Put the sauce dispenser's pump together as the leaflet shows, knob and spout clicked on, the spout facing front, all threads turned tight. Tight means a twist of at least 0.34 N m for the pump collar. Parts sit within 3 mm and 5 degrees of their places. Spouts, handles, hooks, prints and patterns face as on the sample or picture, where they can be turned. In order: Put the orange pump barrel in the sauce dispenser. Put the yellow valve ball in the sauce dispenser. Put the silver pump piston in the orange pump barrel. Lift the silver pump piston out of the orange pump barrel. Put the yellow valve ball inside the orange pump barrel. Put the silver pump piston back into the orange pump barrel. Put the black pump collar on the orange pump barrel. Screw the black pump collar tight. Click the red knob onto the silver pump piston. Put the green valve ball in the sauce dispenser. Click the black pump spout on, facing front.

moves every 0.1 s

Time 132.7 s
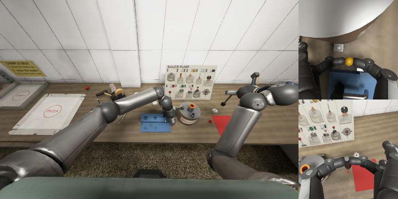C549 R621605350509570571599497491004t500486629i523578645m500508631r477578645e580630269 L550669347541591506499507400013t500518628i523411640m500487630r477408638e454595310

L502460499499498497500
L506454500500497496500i500504502r500505503
L510453502500496496500i500505503r500506503
L515454504500495496500e510480508
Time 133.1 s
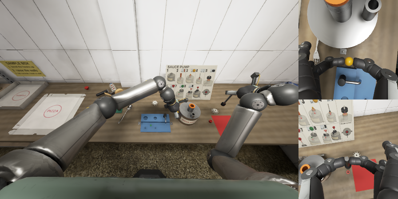C549 R621605350509570571599497491004t500486629i523578645m500508631r477578645e580630269 L553648348546588508505506400013t500518628i523418644m500487630r477417643e453590313

L522456505500495496500e516477507
L528460506500496496500i500501500r500504502
L532467508500496496500
L535473509500496496500
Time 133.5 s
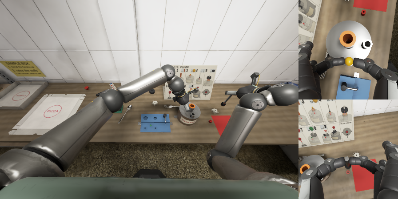C549 R621605350509570571599497491004t500486629i523578645m500508631r477578645e580630269 L564634351550586510511505401013t500518628i523420645m500487630r477421645e462580315

L533483508500496496500i500502501
L526495506500497497500
L517505504
L506510501
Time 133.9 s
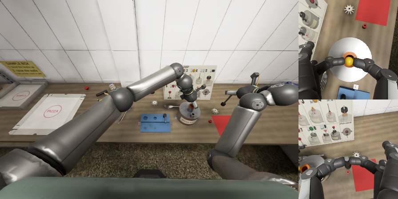C549 R621605350509570571599497491004t500486629i523578645m500508631r477578645e579630269 L577631355553584512515504401013t500518628i523422645m500487630r477422645e473576313

L500509499501500499500
hold
hold
hold
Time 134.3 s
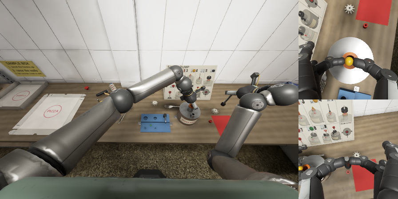C549 R621605350509570571599496491004t500486629i523578645m500508631r477578645e580630269 L577633355554584512515505401013t500518628i523422645m500487630r477422645e473578312

hold
L499502498
L499504497
L499505497
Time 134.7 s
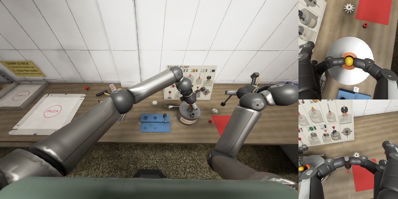C549 R621605350509570571599497491004t500486629i523578645m500508631r477578645e579630269 L577635354553584512515505401013t500518628i523422645m500487630r477422645e473578312

L499504497
L499502498
hold
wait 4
L498499498
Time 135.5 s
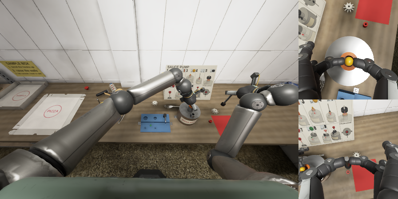C549 R621605350509570571599497491004t500486629i523578645m500508631r477578645e579630269 L577636354554584512515505401013t500518628i523422645m500487630r477422645e473579312

hold
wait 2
Lt500498499m500503499
Lt500499500m500501500
Lt500501500m500499500
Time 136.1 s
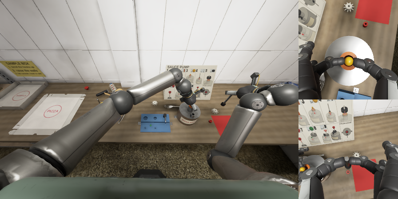C549 R621605350509570571599497491004t500486629i523578645m500508631r477578645e579630269 L577636354554584512515505401014t500518628i523422645m500486631r477422645e472579312

hold
Lt500502500m500499500
hold
Lt500506500i500498499m500495499r500498499
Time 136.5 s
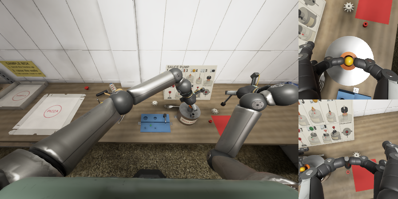C549 R621605350509570571599497491004t500486629i523578645m500508631r477578645e579630269 L577636354554584512515505401017t500519629i523422645m500485631r477422645e472579312

Lt500506500i500487493m500493500r500487493
Lt500504500i500482489r500482489
Li500482488r500484489
Li500488491r500489491
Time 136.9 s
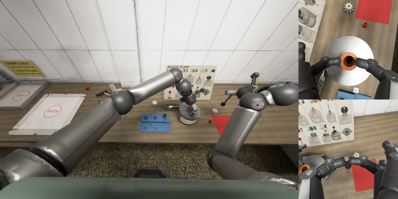C549 R621605350509570571599497491004t500486629i523578645m500508631r477578645e579630269 L577636354554584512515505401028t500524628i523406636m500478631r477406636e472579312

Li500492494r500492494
Li500495496
L498498499r500497498
hold
Li500499499
